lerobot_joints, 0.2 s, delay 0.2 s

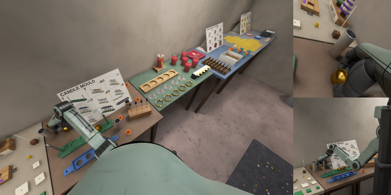R joints -43 30 83 22 -83 -35, 500 506 28, 0 0 -100, 17 99 0, 40, tips 20 25 149, 31 85 150, 8 85 150, -13 48 79. Torso joints 575. Base. Camera 105 -13 749, 62 -11 -78, -17 -99 0
{"j1.pos": -42.5, "j2.pos": 30.4, "j3.pos": 83.0, "j4.pos": 21.6, "j5.pos": -83.3, "j6.pos": -34.7, "grip.pos": 35, "thumb_x.pos": 19.7, "thumb_y.pos": 25.4, "thumb_z.pos": 148.9, "index_x.pos": 31.1, "index_y.pos": 85.0, "index_z.pos": 149.9, "middle_x.pos": 8.4, "middle_y.pos": 84.8, "middle_z.pos": 149.9, "ring_x.pos": -13.4, "ring_y.pos": 48.3, "ring_z.pos": 79.3, "t1.pos": 574.5, "forward.pos": 0.0, "left.pos": 0.0, "turn_left.pos": 0.0}

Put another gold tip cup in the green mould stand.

{"j1.pos": -42.5, "j2.pos": 30.4, "j3.pos": 83.1, "j4.pos": 21.6, "j5.pos": -83.3, "j6.pos": -34.6, "grip.pos": 21, "thumb_x.pos": 20.7, "thumb_y.pos": 38.2, "thumb_z.pos": 146.8, "index_x.pos": 30.4, "index_y.pos": 79.4, "index_z.pos": 148.9, "middle_x.pos": 7.8, "middle_y.pos": 80.3, "middle_z.pos": 148.7, "ring_x.pos": -13.4, "ring_y.pos": 48.3, "ring_z.pos": 75.3, "t1.pos": 574.5, "forward.pos": 0.2, "left.pos": 0.0, "turn_left.pos": 0.0}
